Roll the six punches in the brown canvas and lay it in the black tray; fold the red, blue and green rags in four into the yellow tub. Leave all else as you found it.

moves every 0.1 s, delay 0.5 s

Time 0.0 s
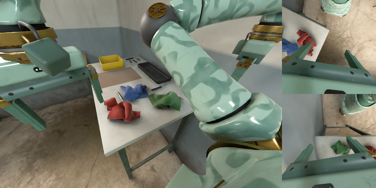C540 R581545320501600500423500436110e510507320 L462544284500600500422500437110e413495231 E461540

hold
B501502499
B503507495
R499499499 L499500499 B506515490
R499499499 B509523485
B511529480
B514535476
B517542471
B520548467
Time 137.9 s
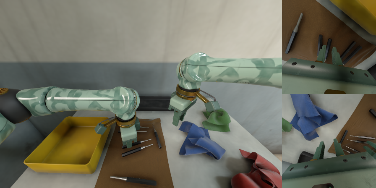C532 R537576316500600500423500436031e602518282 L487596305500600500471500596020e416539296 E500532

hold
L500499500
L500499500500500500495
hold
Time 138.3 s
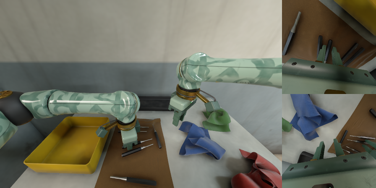C532 R537576316500600500423500436031e602518282 L487599305500600500471500596020e416541296 E500532

L500500499500500500495
L500500499500500500495
L500499499500500500496
L500499500
L500500500500500500496
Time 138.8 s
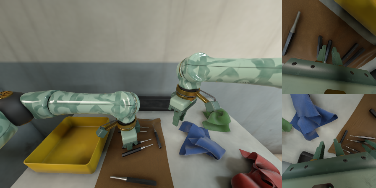C532 R537576316500600500423500436031e602518282 L487600305500600500471500596018e416541296 E500532

hold
hold
L500497499
L500494500
L499492501500501500500
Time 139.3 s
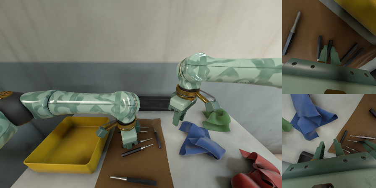C532 R537576316500600500423500436031e602518282 L487600305500600500471500596012e416541296 E500532

L498492503500503500500
L496494506500505500500
L494497508500507500500
L494500509500508500500
L494500509501508500500
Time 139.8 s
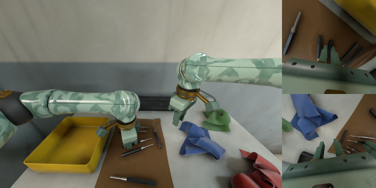C532 R537576316500600500423500436031e602518282 L487599305500600500471500596012e416541296 E500532

L494499509501508500500
L494499509500508500500
L494499509500509500500
L494500508501508500500
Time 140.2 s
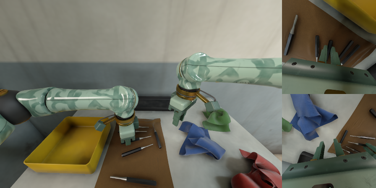C532 R537576316500600500423500436031e602518282 L486597308500600499478501597012e414540295 E500532

L495502507501506500500
L497505505500504500500
L499506502
L500505500
